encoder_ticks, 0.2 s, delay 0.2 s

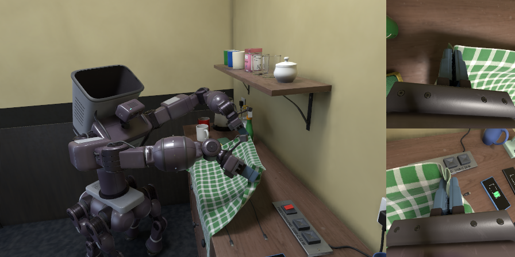R joints 136 45 -86 59 -122 39 25, 1035 -50 1048, 86 21 -46, 41 -83 38, 3. L joints -35 122 82 103 75 -72 80, 771 398 1005, 53 21 -82, 55 -83 14, 3. Torso joints 64. Camera 1368 -771 1509, -60 73 -33, 79 62 -6
3593,2560,1073,2715,665,2497,2327,3,1644,3431,2981,3218,2899,1229,2959,3,64

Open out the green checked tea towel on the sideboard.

3567,2445,1072,2564,642,2435,2327,0,1546,3508,2971,3031,2916,1272,2857,6,64
